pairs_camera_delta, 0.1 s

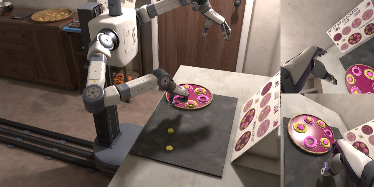R 197 55 1429, 6 83 55, 91 -27 31, 26, tips 17 18 106, 16 75 107, 6 43 74, -10 40 66, -21 39 59. L 369 -278 1377, 6 84 54, -92 -16 35, 96, tips 15 12 123, 21 -106 124, 4 -106 125, -13 -107 122, -28 -104 102. Base. Camera 894, -6 -84 -54

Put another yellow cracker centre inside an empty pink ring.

R: position x=-20 y=+38 z=-44 rotation rx=-0.4 ry=-2.2 rz=-1.3 grip=+1 thumb thumb_x=+0 thumb_y=+0 thumb_z=+0 index index_x=+0 index_y=+0 index_z=+0 middle middle_x=+0 middle_y=+0 middle_z=-1 ring ring_x=+0 ring_y=+0 ring_z=+0 little little_x=+0 little_y=+0 little_z=+0 | L: position x=+0 y=+0 z=+0 rotation rx=+0.1 ry=+0.0 rz=+0.0 | base forward=+0 left=+0 turn_left=+0.0
